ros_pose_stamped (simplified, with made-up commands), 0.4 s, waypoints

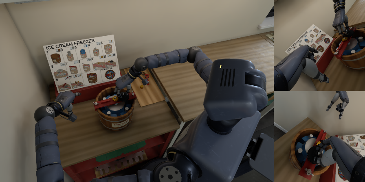R 531 -68 232, 0 0 -100, 46 89 0, 24, tips 16 27 125, 24 66 126, 7 66 126, -10 43 56, -22 42 51. L 634 178 297, 15 -30 -94, -41 85 -34, 68, tips 15 10 123, 15 -103 124, 6 -43 75, -10 -41 66, -22 -40 59. Base. Camera 101 396 1063, 36 -51 -78, -76 -64 6
right_pose: {position: {x: 0.5311, y: -0.0684, z: 0.2322}, orientation: {x: 0.237, y: 0.972, z: 0.000, w: 0.001}}
right_gripper: {position: 0.0235}
right_thumb: {thumb_x: 0.0155, thumb_y: 0.0271, thumb_z: 0.1250}
right_index: {index_x: 0.0242, index_y: 0.0656, index_z: 0.1258}
right_middle: {middle_x: 0.0065, middle_y: 0.0655, middle_z: 0.1257}
right_ring: {ring_x: -0.0104, ring_y: 0.0433, ring_z: 0.0556}
right_little: {little_x: -0.0220, little_y: 0.0416, little_z: 0.0508}
left_pose: {position: {x: 0.6336, y: 0.1777, z: 0.2968}, orientation: {x: -0.221, y: 0.960, z: -0.167, w: 0.038}}
left_gripper: {position: 0.0683}
left_thumb: {thumb_x: 0.0152, thumb_y: 0.0100, thumb_z: 0.1235}
left_index: {index_x: 0.0151, index_y: -0.1035, index_z: 0.1244}
left_middle: {middle_x: 0.0061, middle_y: -0.0432, middle_z: 0.0748}
left_ring: {ring_x: -0.0102, ring_y: -0.0406, ring_z: 0.0660}
left_little: {little_x: -0.0218, little_y: -0.0395, little_z: 0.0591}
base: {forward: 0.0000, left: 0.0000, turn_left: 0.000}

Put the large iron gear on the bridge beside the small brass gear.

right_pose: {position: {x: 0.5311, y: -0.0685, z: 0.2324}, orientation: {x: 0.236, y: 0.972, z: 0.000, w: 0.001}}
right_gripper: {position: 0.0348}
right_thumb: {thumb_x: 0.0155, thumb_y: 0.0214, thumb_z: 0.1249}
right_index: {index_x: 0.0242, index_y: 0.0713, index_z: 0.1257}
right_middle: {middle_x: 0.0065, middle_y: 0.0712, middle_z: 0.1256}
right_ring: {ring_x: -0.0104, ring_y: 0.0413, ring_z: 0.0596}
right_little: {little_x: -0.0220, little_y: 0.0406, little_z: 0.0548}
left_pose: {position: {x: 0.6333, y: 0.1776, z: 0.2970}, orientation: {x: -0.221, y: 0.960, z: -0.167, w: 0.038}}
left_gripper: {position: 0.0682}
left_thumb: {thumb_x: 0.0155, thumb_y: 0.0093, thumb_z: 0.1238}
left_middle: {middle_x: 0.0058, middle_y: -0.0426, middle_z: 0.0753}
left_ring: {ring_x: -0.0102, ring_y: -0.0406, ring_z: 0.0661}
left_little: {little_x: -0.0219, little_y: -0.0397, little_z: 0.0585}
